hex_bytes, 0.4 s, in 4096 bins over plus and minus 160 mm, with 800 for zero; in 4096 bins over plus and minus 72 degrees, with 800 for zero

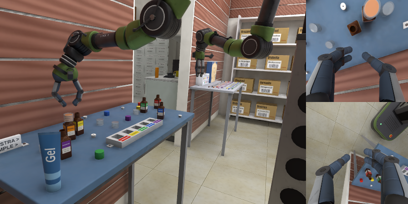R 289 93 1283, 0 100 -7, 4 -7 -100, 33, tips 0 -25 146, 12 24 146, -12 24 146. L -325 186 785, 7 100 4, -87 8 -49, 23, tips 0 21 145, 12 -19 146, -12 -19 146. Base. Camera 1091, 1 22 98, 100 -4 0

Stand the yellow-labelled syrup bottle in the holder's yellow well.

8038037FE800800800BD08008008008008008008008008009ED78683C800800800D17800800800800800800800800800800800800
